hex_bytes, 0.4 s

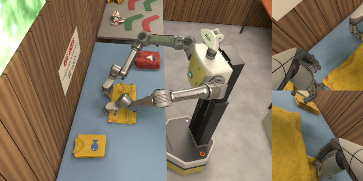R -167 1575 1366, -1 100 -1, -66 -1 -75, 0, tips 20 56 128, 25 61 135, 5 61 134, -12 57 131. L -123 1490 1103, 0 100 0, 98 0 -20, 38, tips 14 -24 134, 25 -78 135, 7 -78 135, -12 -78 132. Base. Camera 1590, 3 74 67, 100 -4 0

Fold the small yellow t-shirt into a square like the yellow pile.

7D381B7B7803811832FFF8038127FF8067EF7FE8008008008008008008007FA805800800800A25800800800800800800800800800800800800800800800
